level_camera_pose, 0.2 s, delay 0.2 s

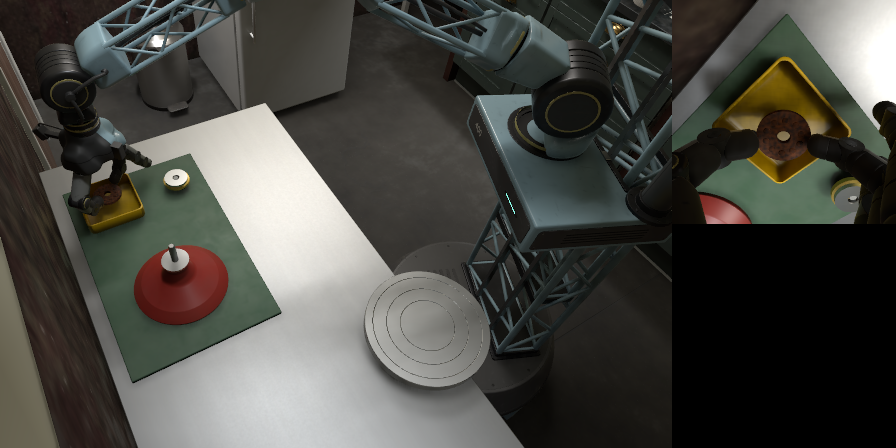R -391 838 694, -2 100 0, 26 1 97, 43, tips 0 -35 158, 30 94 176, 0 32 160, -30 104 173. Camera 892, 7 79 61, 100 -8 0
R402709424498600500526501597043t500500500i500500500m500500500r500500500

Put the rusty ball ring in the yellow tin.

R402716424498600499525501597029t500505498m500491497r500504497
